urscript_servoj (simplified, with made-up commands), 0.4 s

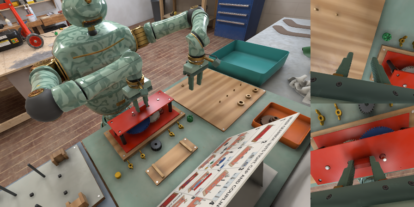R joints 111 14 -89 110 -117 109 61, 407 2 117, 0 0 -100, 0 -100 0, 36. L joints 125 53 -106 110 -111 105 21, 488 257 132, 0 0 -100, 0 -100 0, 44. Torso joints 229. Base. Camera 878 -236 585, -63 41 -66, 63 77 -12
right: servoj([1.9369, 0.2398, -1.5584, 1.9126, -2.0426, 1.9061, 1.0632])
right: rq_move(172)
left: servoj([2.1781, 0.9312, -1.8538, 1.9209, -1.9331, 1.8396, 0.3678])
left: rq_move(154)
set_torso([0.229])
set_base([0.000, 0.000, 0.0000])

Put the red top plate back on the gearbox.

right: servoj([1.9134, 0.2394, -1.5760, 1.9167, -2.0621, 1.8864, 1.0756])
right: rq_move(194)
left: servoj([2.1780, 0.9316, -1.8539, 1.9218, -1.9332, 1.8394, 0.3683])
